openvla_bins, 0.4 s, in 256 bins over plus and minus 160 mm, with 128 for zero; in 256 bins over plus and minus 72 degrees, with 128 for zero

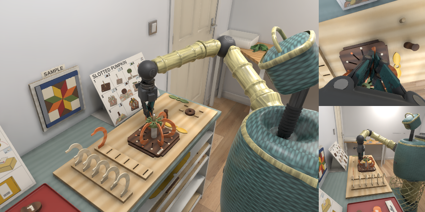R -56 34 1187, -2 84 55, 91 -21 36, 3. Camera 803, 2 -84 -54

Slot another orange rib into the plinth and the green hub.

128 128 127 128 128 128 32
